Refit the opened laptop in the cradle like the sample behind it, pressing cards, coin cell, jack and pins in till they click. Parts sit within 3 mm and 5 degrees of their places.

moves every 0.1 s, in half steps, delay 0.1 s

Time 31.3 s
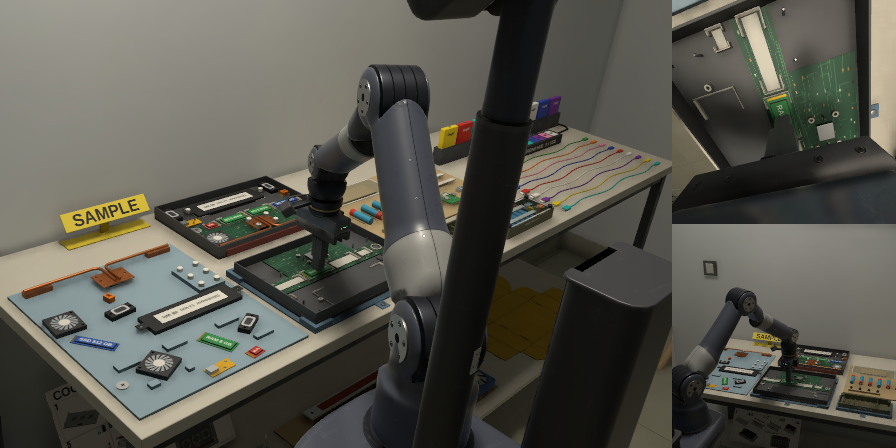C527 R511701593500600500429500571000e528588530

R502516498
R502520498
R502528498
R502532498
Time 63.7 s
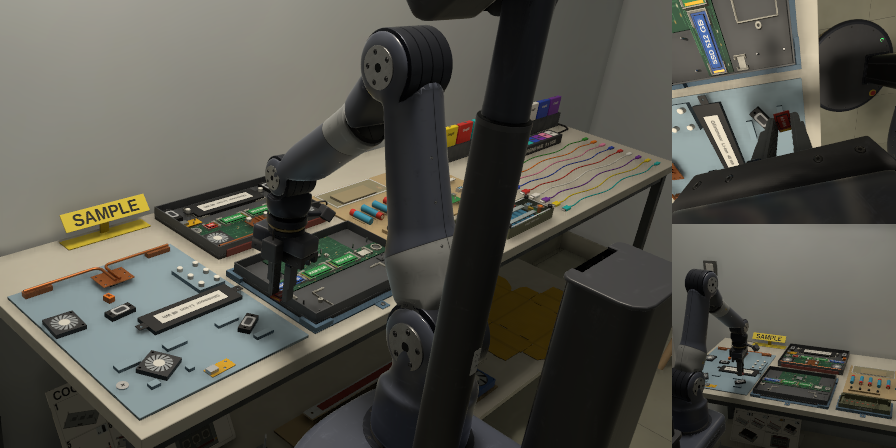C527 R496686547500600500580500439020e528568498

R567502623502508498500
R567502621502508500500
R567502621502508500500
R567500621502508500500
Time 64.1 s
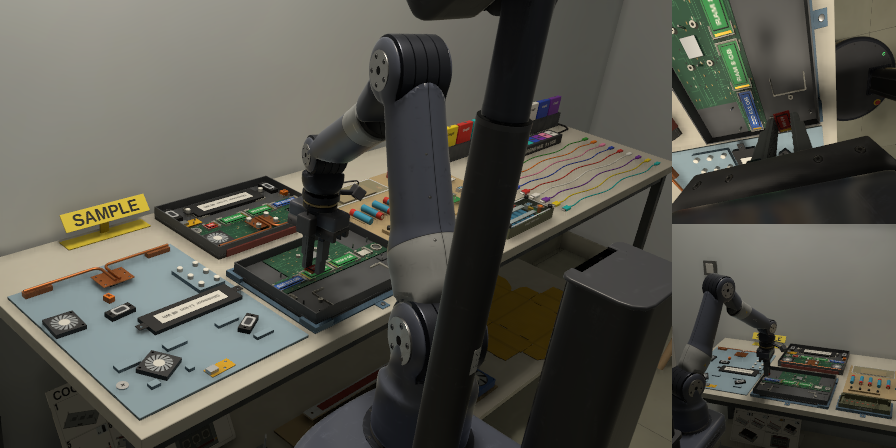C527 R511686573500600499576500435020e532575514

R567500623502508500500
R567502623502506500500
R565504619502506498500
R560508610
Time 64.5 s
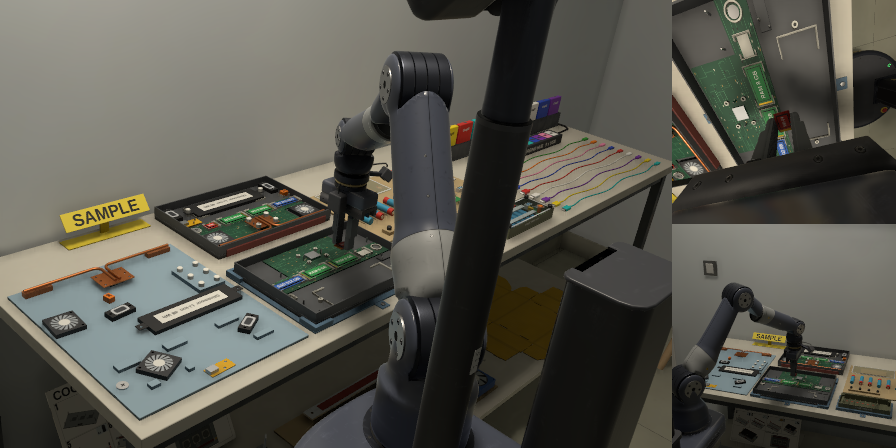C527 R528686603500600500572500430020e537586530

R553516594502502500500
R537530563502502500500
R519540535
R505538514
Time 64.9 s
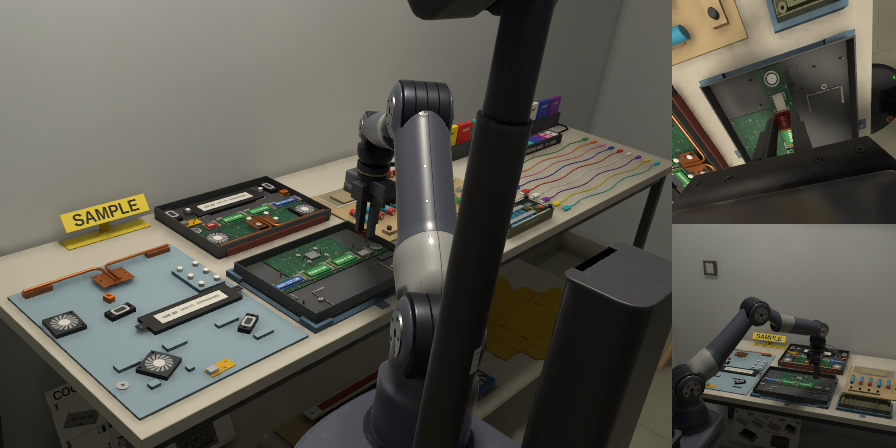C527 R536691617500600500571500429020e541599541

R500532502
R500524498
R500516498
R500510498
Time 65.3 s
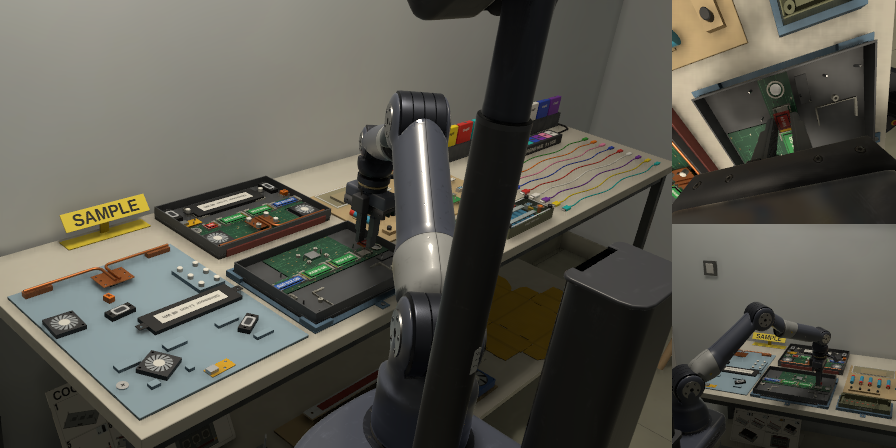C527 R536698618501600500571500429020e541602543

hold
hold
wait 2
R500500498
R500504496
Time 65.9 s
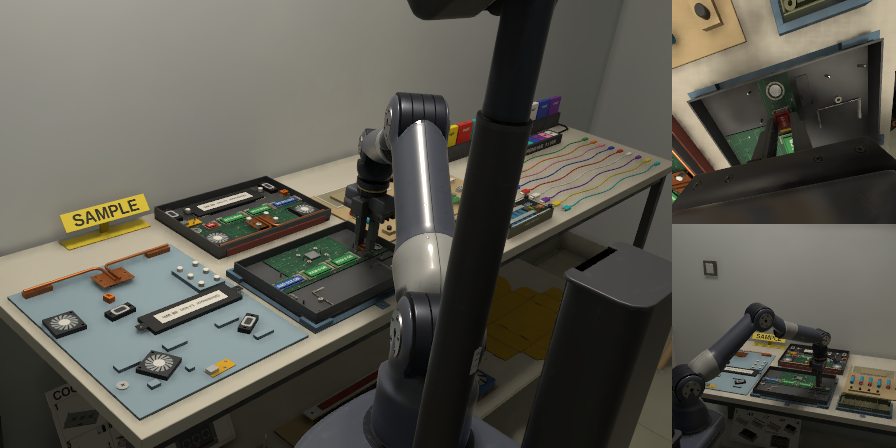C527 R536699618501600500571500429020e541602543

R500508496
R500508498
R500506498
hold
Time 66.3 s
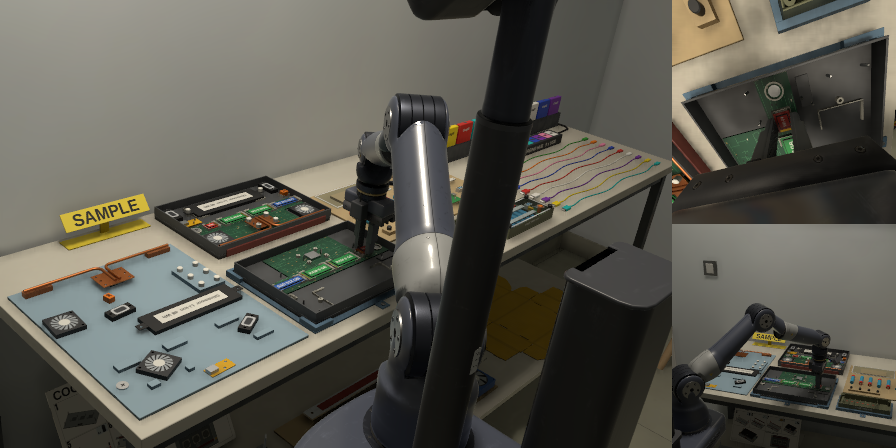C527 R536701618501600500571500429020e541603543

hold
R502498500
hold
R500498498500500500510
R500498498500500500506
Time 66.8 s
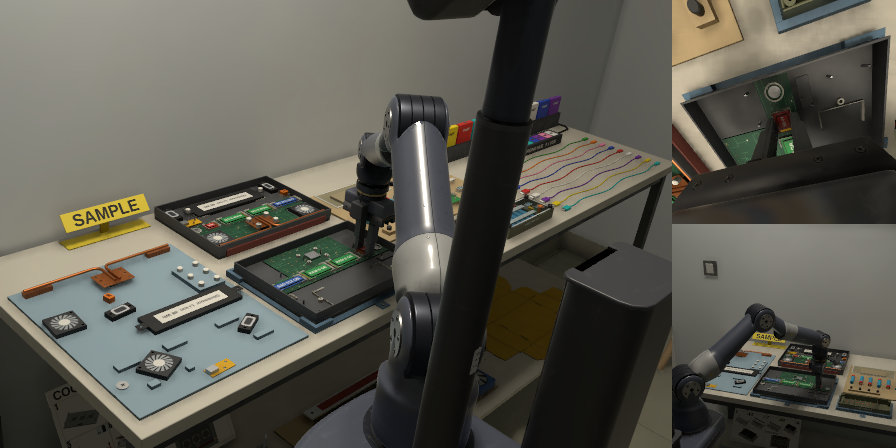C527 R536701618501600500571500429021e541603543

hold
hold
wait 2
R500494498
R500492498
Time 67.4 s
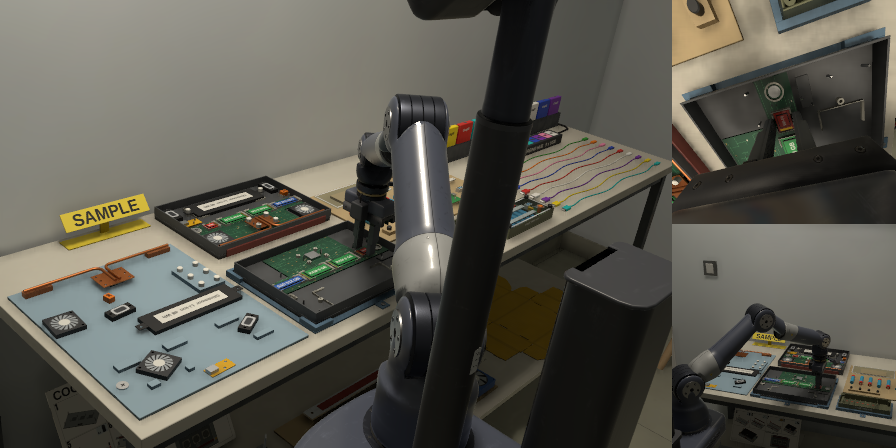C527 R536701618501600500571500429026e541603543

R502492498
hold
hold
R500498500500500500473
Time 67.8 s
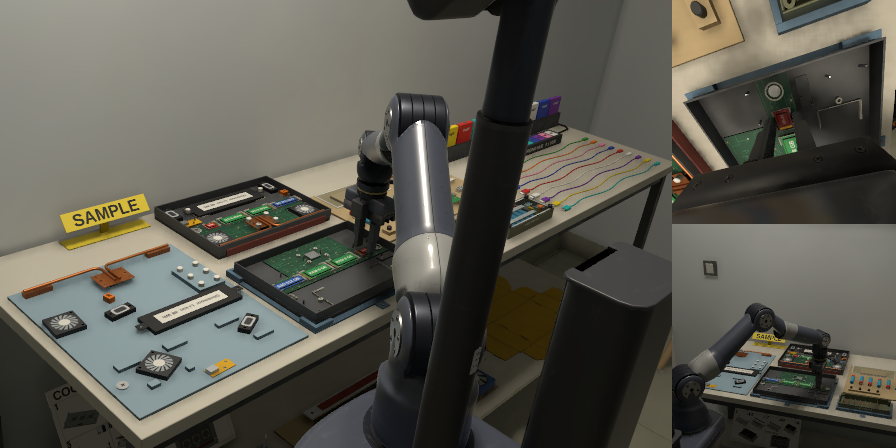C527 R537700618501600500571500429026e541602543

hold
hold
hold
hold
